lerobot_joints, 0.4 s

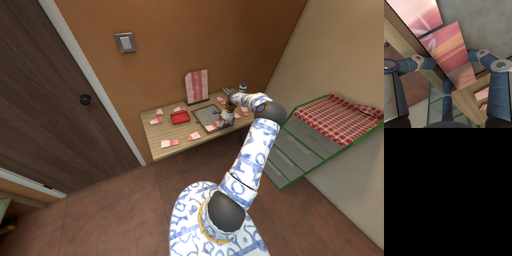R joints 57 55 41 78 -38 52 43, 567 -309 823, 15 -3 -99, 60 -80 11, 54, tips 0 -30 133, 39 23 147, -26 13 133. Torso joints 475. Base. Camera 15 125 1498, 64 -22 -74, -32 -95 0
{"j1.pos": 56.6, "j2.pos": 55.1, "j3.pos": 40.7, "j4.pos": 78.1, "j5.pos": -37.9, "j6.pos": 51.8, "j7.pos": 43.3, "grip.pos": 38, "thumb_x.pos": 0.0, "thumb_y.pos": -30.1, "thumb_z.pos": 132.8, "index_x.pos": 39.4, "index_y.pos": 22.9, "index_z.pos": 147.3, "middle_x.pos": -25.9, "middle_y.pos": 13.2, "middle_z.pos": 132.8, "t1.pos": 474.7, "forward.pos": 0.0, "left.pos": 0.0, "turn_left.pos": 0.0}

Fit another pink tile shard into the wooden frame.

{"j1.pos": 56.1, "j2.pos": 56.1, "j3.pos": 40.6, "j4.pos": 77.1, "j5.pos": -37.5, "j6.pos": 52.8, "j7.pos": 43.0, "grip.pos": 27, "thumb_x.pos": 0.0, "thumb_y.pos": -28.4, "thumb_z.pos": 132.3, "index_x.pos": 27.7, "index_y.pos": 15.5, "index_z.pos": 145.3, "middle_x.pos": -23.7, "middle_y.pos": 15.1, "middle_z.pos": 132.4, "t1.pos": 474.7, "forward.pos": 0.0, "left.pos": 0.0, "turn_left.pos": 0.0}
